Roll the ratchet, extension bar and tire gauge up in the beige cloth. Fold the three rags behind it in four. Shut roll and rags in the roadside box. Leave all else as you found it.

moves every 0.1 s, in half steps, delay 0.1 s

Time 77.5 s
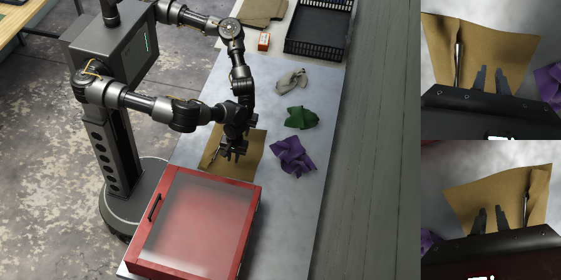C550 R517875533498600501405497530025e472774506 L530875571498600500595502469025e516773620

R522490496 L522492504498500496500
R510494497 L512494503
hold
R500500500 L500500500
hold
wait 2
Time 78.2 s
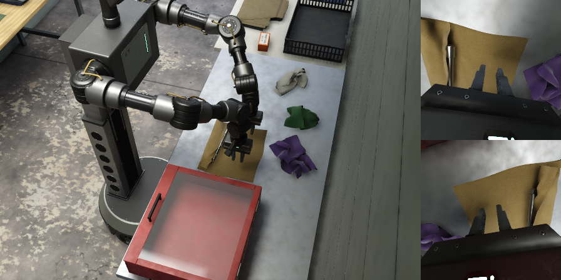C550 R521873532500600500405500530025e473773509 L535873571500600500595500469025e516771621

R511506493 L512504499
R525512484 L528510498
R540518475 L544518498
R547524472500500500497 L554524499500500500497
R544528474 L550528498e481550468
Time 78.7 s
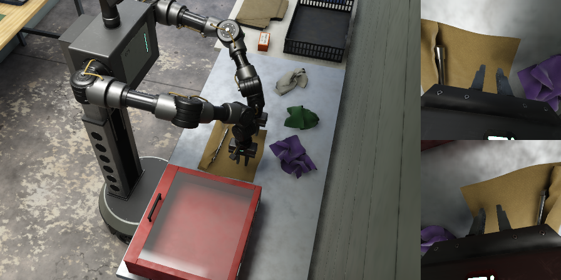C550 R527876529499600501405499530025e474776513 L541876571500600500595500469025e515774619

R538528479 L540530498e475554466
R527526488 L526526496e473548467
R516522495 L516520497
R508514497 L506516497
R504510498 L502512498
